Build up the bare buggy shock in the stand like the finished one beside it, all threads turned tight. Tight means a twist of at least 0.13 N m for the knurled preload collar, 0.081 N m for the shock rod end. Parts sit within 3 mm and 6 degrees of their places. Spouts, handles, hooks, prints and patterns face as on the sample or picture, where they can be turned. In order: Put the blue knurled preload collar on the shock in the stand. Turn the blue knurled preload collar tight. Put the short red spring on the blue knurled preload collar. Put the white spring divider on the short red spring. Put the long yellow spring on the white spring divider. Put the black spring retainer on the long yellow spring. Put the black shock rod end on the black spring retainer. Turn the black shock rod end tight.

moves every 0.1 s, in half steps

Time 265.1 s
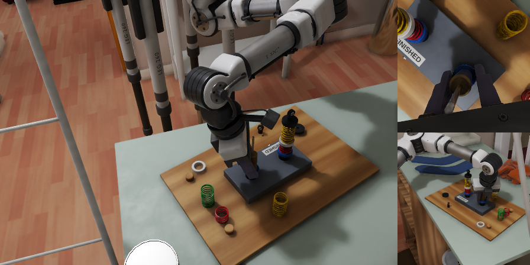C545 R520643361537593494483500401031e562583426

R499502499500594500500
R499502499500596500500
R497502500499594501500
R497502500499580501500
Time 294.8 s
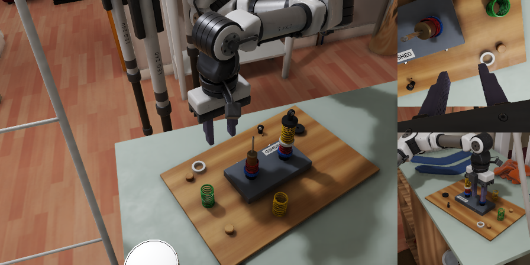C545 R501629372500600499409500460046e568589430

R440544504501552501500
R453558500499548501500
R466562496499540501500
R483554497500526500500
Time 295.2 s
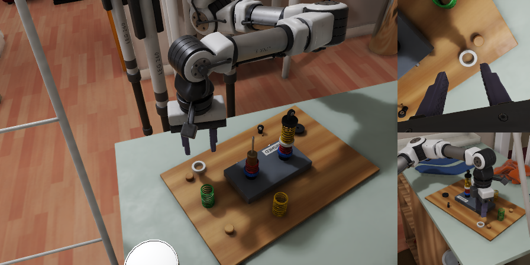C545 R491640372500600500400500494046e564596423

R493540498500514500500
R499522499
hold
hold
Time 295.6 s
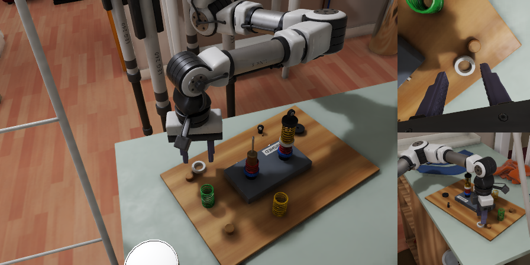C545 R490646372500600500400500500046e564598422

hold
R499514501e501514499
R497530503
R497536503
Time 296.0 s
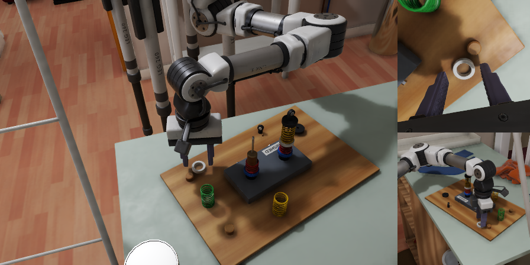C545 R490650372500600500400500500046e564601422

R499532501
R501518501
hold
hold
R499500499500500500483
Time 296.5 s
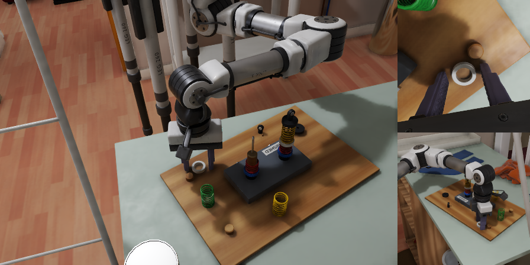C545 R490653373500600500400500500046e565603422

hold
hold
hold
hold
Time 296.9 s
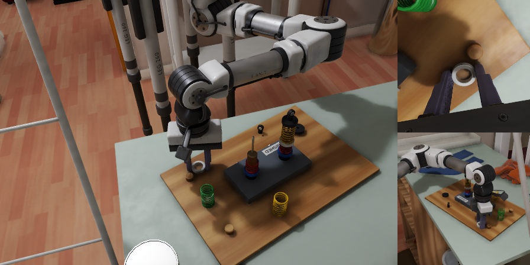C545 R490653373500600500400500500032e564603422

hold
R500500500500500500496
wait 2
R501482501
R503460500
R507438499
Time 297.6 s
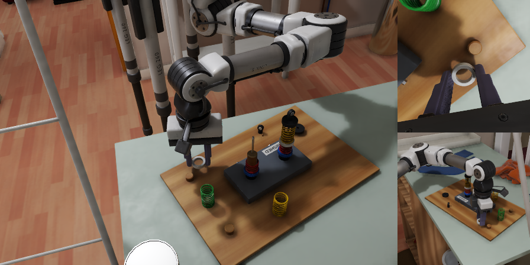C545 R490647372500600500400500500032e564601422

R513422496
R524414491e500434520
R536412485e502432526
R549418481
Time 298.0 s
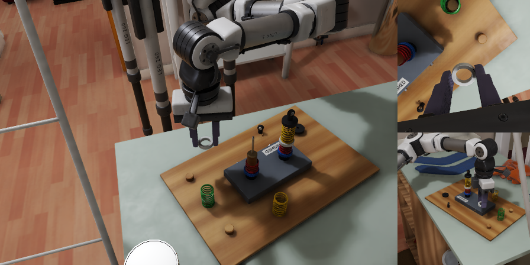C545 R496629370500600500400500500032e564589426

R560428479
R567436475
R571444474
R569462473
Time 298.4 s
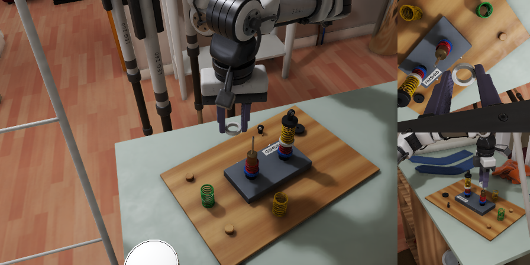C545 R511615365500600500400500500032e566583430

R559478477
R540496484
R520510492
R507510496
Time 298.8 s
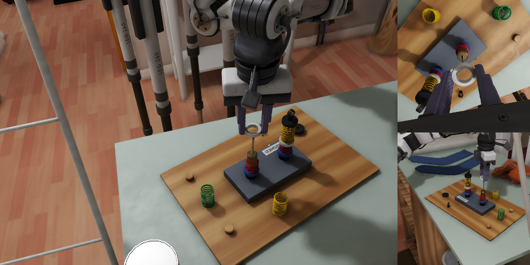C545 R519615362500600500400500500032e568583432

hold
hold
hold
R500522500
R500544500
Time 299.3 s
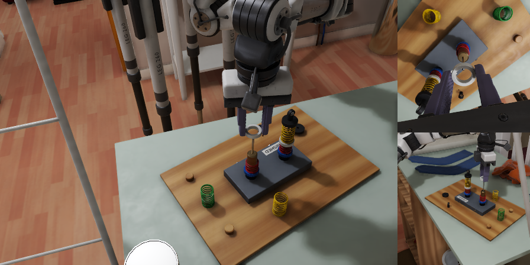C545 R519617362500600500400500500032e568584432

R501560499
R501562499
R500554500
R500540500
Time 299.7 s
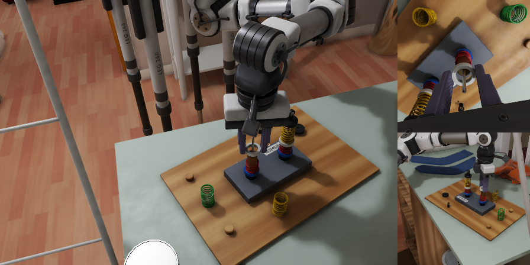C545 R519629362500600500400500500032e571590432

R500536500
R500536500500500500510
R500524500
hold
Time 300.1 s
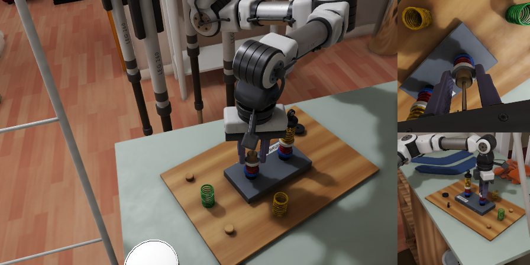C545 R519636362500600500400500500032e572593432

hold
hold
hold
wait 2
R499488496
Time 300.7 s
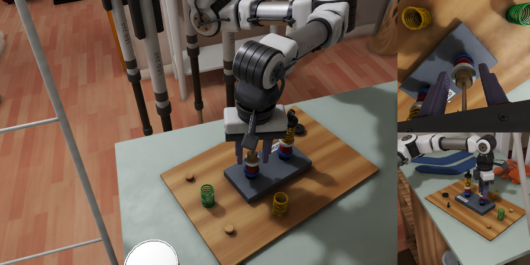C545 R519636362500600500400500500042e572593432

R502476487
R507468466
R514466448
R526478437
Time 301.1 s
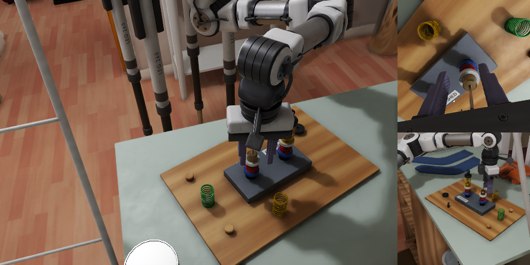C545 R520630355500600500400500500042e568590429

R538496436
R545518443
R544534456
R529540472
